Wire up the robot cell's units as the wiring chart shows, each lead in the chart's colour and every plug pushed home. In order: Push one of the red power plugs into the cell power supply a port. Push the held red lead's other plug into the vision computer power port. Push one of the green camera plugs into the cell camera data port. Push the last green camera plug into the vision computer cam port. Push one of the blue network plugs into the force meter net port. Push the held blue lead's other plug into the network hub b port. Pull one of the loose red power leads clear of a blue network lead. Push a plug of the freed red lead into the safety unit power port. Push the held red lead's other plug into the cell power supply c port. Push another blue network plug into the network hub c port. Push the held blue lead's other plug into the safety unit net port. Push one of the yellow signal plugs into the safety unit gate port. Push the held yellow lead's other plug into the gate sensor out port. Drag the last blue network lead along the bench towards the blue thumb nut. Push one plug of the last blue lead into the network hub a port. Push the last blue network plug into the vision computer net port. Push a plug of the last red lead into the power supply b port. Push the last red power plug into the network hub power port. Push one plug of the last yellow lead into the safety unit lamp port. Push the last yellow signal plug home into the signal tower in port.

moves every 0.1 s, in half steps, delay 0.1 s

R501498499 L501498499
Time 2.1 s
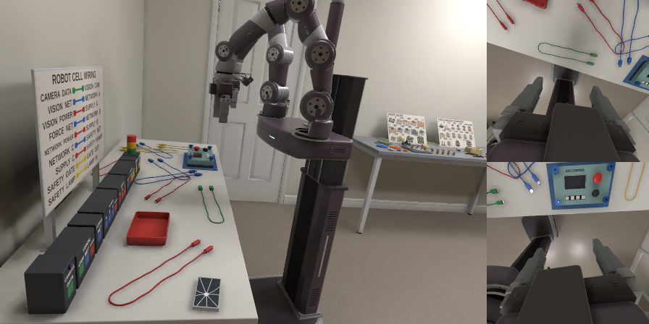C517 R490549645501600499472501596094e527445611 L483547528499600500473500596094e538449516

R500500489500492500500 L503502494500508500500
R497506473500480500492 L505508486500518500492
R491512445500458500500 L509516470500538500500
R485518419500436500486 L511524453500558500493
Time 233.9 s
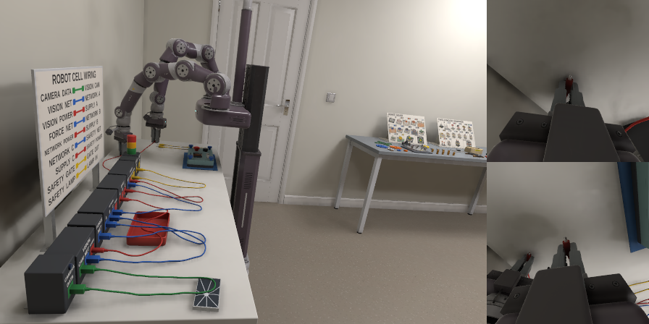C517 R396609652500600500599500487011e414485668 L356629641500600500578500437011e398516630

R503480544500484500500 L508458515500492500500
R501474564501476501500 L512440525500482500500
R502468581501470501500 L519428539500468500500
R501462591503466500500 L525422550499454499500
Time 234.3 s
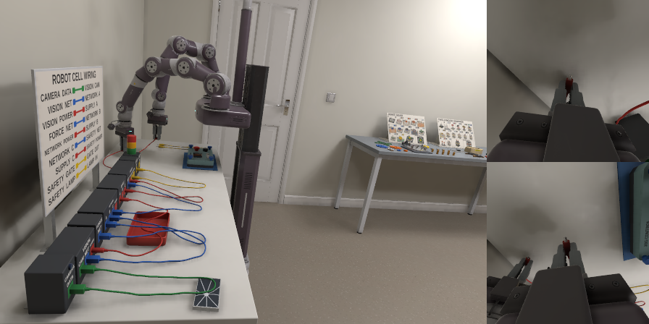C517 R396604663500600499600500501011e414479677 L357619645499600500584501446011e401505633

R500460595503464500500 L531418552499444499500
R501460596503462500500 L535420548500438497500
R500454592503456500500 L541420532501434499500
R499444586503450500500 L549416515500432500500
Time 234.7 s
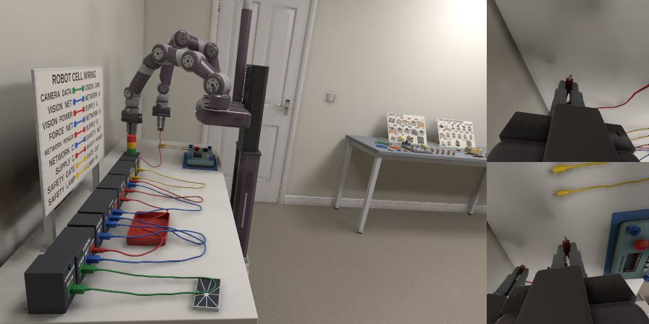C517 R396596683500600499596501529011e416470692 L364602655499600500599501486011e408490638

R498430579503438500500 L559414492500428497500
R496418575504428501500 L570414472500426497500
R496418564506424500500 L573416456500428497500
R497424551504426498500 L571422446500428497500
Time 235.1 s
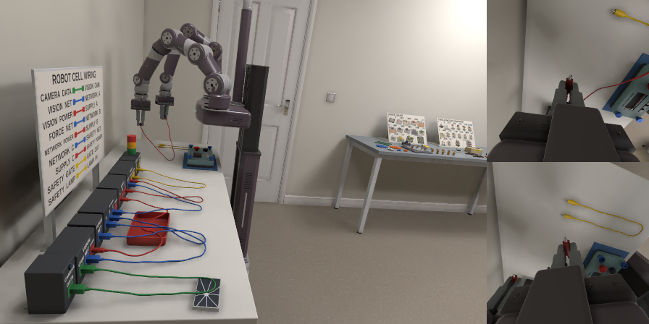C517 R394581700499600498571502570011e427459703 L377584653499600500592501538011e421471634

R494440536504436498500 L568436432500430497500
R494460521503446500500 L562452421499436499500
R495476509503454500500 L557470406497440497500
R497486503503462500500 L553482394498444496500
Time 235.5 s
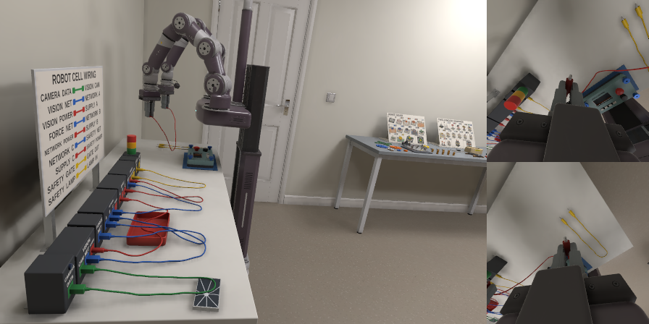C517 R393570707500600499533501595011e433455706 L391571638499600501563500578011e433458623

R497490500503468500500 L552486390499444499500
R499492499500474500500 L553488392499446499500
R500494497500482500500 L548490400499452499500e529480456
R501496499500488500500 L542492416496458499500e522486464
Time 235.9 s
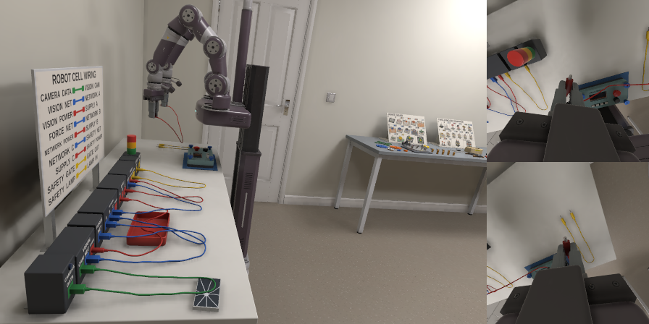C517 R392568707500600500511500599011e433454706 L401569615499600502527499596011e441453611

L530494438496470499500e517490475
L520496461499480499500e512496484
Re500502500 L510496480499490499500e504496493
hold
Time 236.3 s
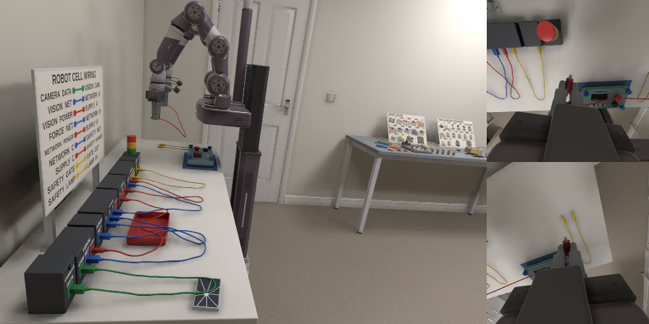C517 R392568707500600500507500600011e433454706 L407568603500600501507499600011e444451607

hold
hold
hold
hold
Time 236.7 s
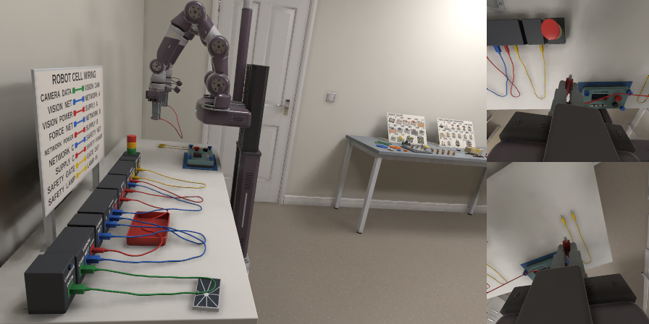C517 R392568707500600500507500600011e433454706 L407568603500600500507500600011e443451607

hold
hold
hold
hold
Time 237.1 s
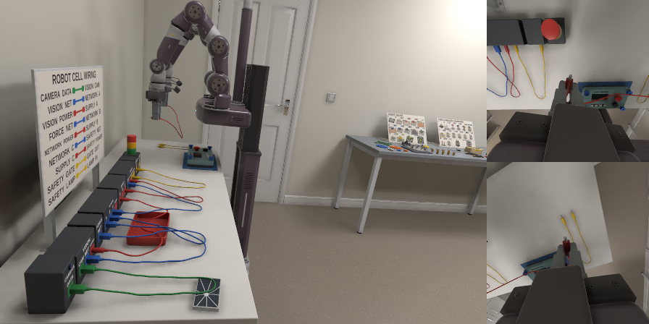C517 R392568707500600500507500600011e433454706 L407568603500600500507500600011e443451607

hold
hold
hold
hold
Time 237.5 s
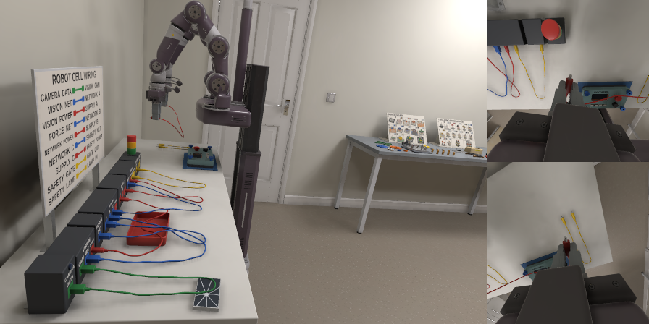C517 R392568707500600500507500600011e433454706 L407568603500600500507500600011e443451607

hold
hold
B500505502
B499514505
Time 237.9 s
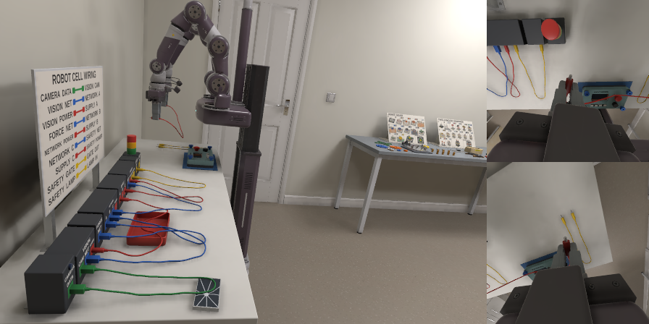C517 R392568707500600500507500600011e433454705 L407568603500600500507500600011e444451607

B497524508
B496534511
L505500491 B496543514
B495550516
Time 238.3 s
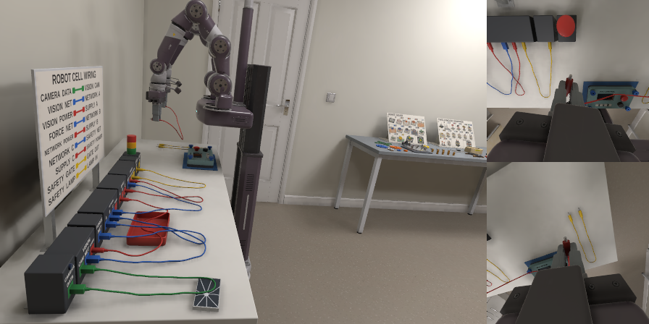C517 R394568693500600500504500600011e435454690 L411568589500600500504500600011e449451592

B494556518
B494561520
B494565522
B493568523
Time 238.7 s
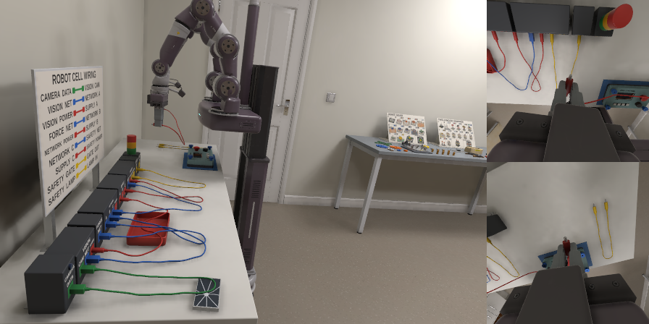C517 R398568663500600500499500600011e439454661 L422568561500600500499500600011e459451564

B492568523
B493567522
B493565521
B494560520
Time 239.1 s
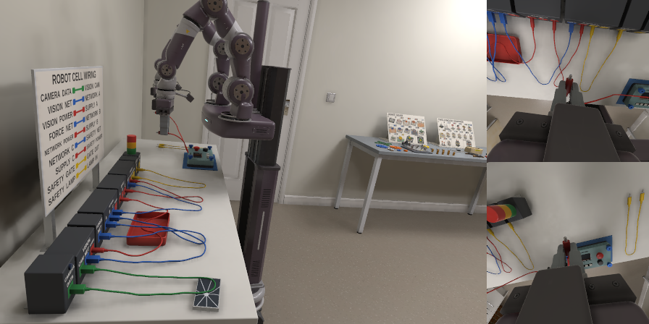C517 R406568628500600500492500600011e447454630 L436568528500600500492500600011e473451535

B494555518
B495548516
B496540514
B497531510
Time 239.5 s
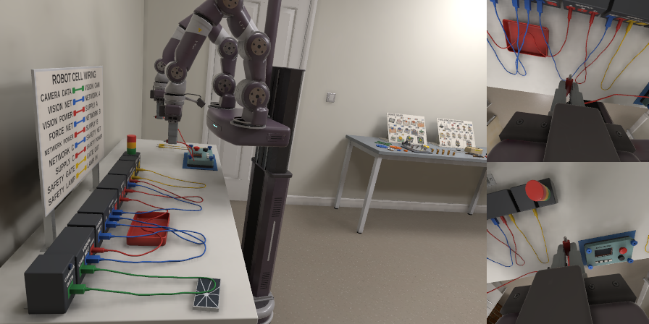C517 R413568601500600500486500599011e453454608 L449568503500600500486500599011e484451514

B498522507
B499511504
hold
hold
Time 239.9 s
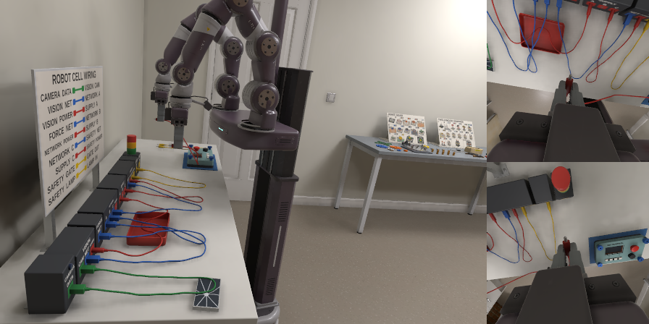C517 R416568593500600500485500599011e455454601 L454568495500600500484500599011e488451508

hold
hold
hold
R504506484 L494512495
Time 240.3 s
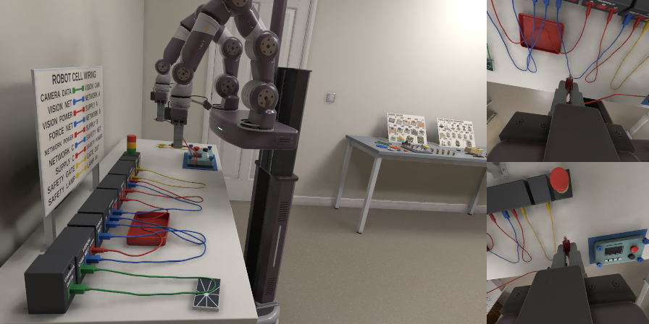C517 R416568593500600500485500599011e456454601 L453568495500600500485500599011e488451508

R506516470 L484526494
R506530446 L467548489
R508542423 L451566482
R510550409 L444580478
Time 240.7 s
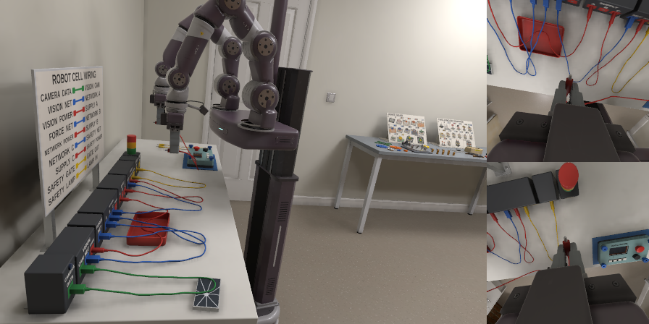C517 R417573585500600501485499599011e451457595 L448576493501600500485500599011e476459504

R513552403 L442586477500502503500
R514552402 L442588477
R514554402497502500500 L444588478
R514554402 L444584481
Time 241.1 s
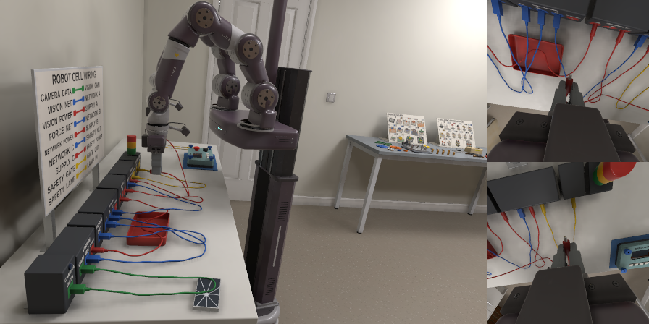C517 R419584564500600502485498599011e445467580 L435595488501600501485500599011e460476497

R514554402 L445582483
R514552402 L454572485
R513552403 L464562489499502501500
R513550409 L473550494
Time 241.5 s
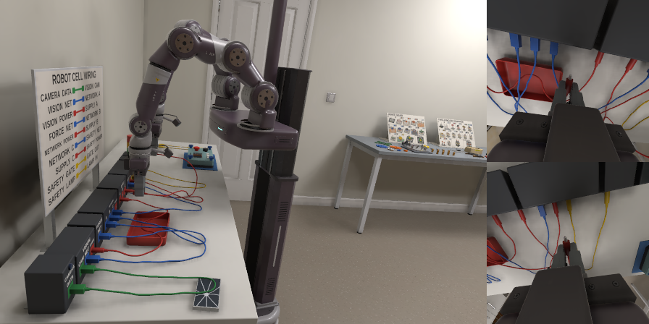C517 R422597543500600502485498599011e444479564 L424612484501600501485500599011e451493494

R512546416494502500500 L480540498
R509534437 L489526500
R507520460497500500500 L493516502
R503508481
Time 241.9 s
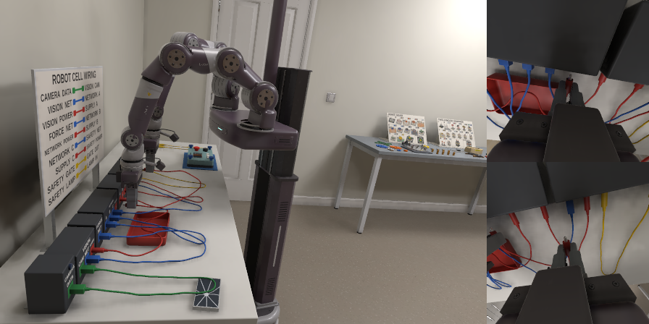C517 R424606527500600501486499599011e445488555 L420620483501600500486500599011e448500494

hold
L501498501
hold
hold
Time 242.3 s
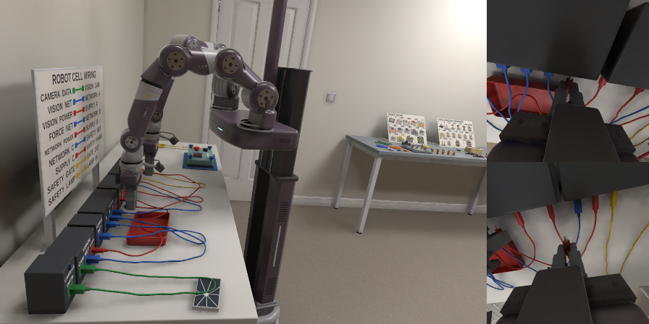C517 R424606526500600500486500599011e445489554 L420621483500600500486500599011e448501494

hold
L496500502
L490500502500500503500
L486500501
L483500501
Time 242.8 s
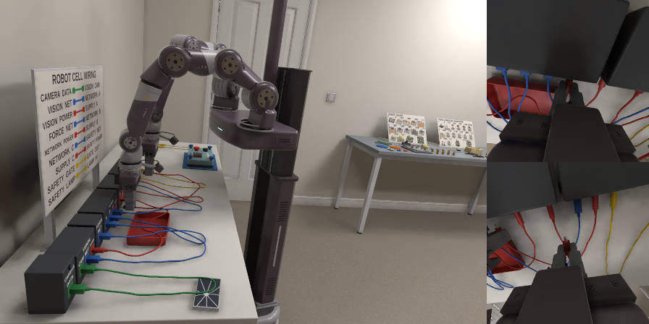C517 R424606526500600500486500599011e445489554 L418621483499600500486500599011e447502494

L483500501
L484500499
L487498499
L487498499
